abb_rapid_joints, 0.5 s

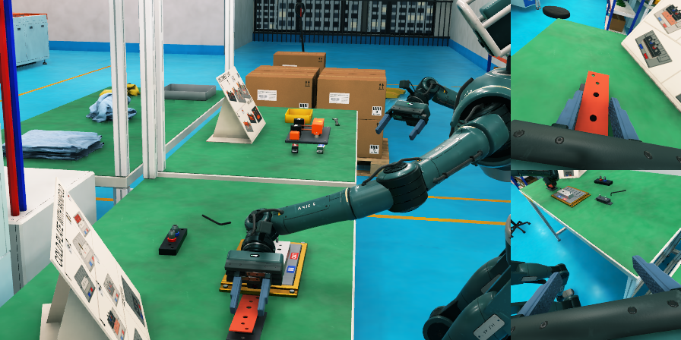R joints -17 65 30 121 -64 75 -49, 365 -287 192, 29 77 -57, 94 -35 0, 110. L joints 57 62 -76 57 24 -87 -68, 422 720 39, -22 86 -46, 97 24 -1, 41. Torso joints 354. Base. Camera -49 1815 626, 37 -89 -26, -92 -39 2
T_ROB_R: MoveAbsJ [-16.8,64.7,30.0,120.9,-64.1,74.7,-49.2], vmax, fine, tool0;
T_ROB_R: g_MoveTo 110.0;
T_ROB_L: MoveAbsJ [57.2,61.5,-76.0,56.7,23.9,-87.3,-68.1], vmax, fine, tool0;
T_ROB_L: g_MoveTo 41.2;
Set_torso [354.0];
Set_base [0.0,0.0,0.0];

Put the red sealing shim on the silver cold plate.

T_ROB_L: MoveAbsJ [54.8,81.5,-77.0,91.9,17.6,-74.9,-73.4], vmax, fine, tool0;
T_ROB_L: g_MoveTo 36.4;
